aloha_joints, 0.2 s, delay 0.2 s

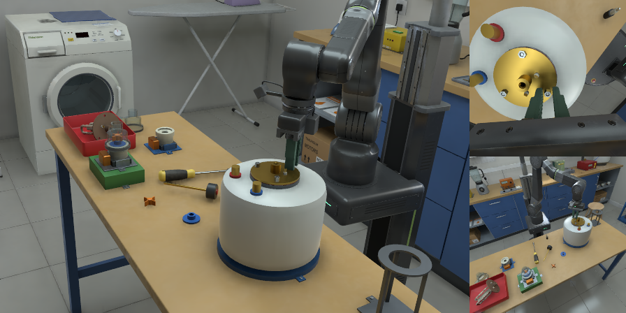R joints -43 24 83 0 74 -88, 441 262 214, 0 0 -100, -75 -66 0, 16. Torso joints 374. Camera 1012 1150 698, -40 -82 -42, -91 42 5
[-0.744, 0.412, 1.448, -0.002, 1.285, -1.542, 0.15, 0.374]

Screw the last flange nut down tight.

[-0.742, 0.412, 1.446, 0.004, 1.286, -2.490, 0.15, 0.374]
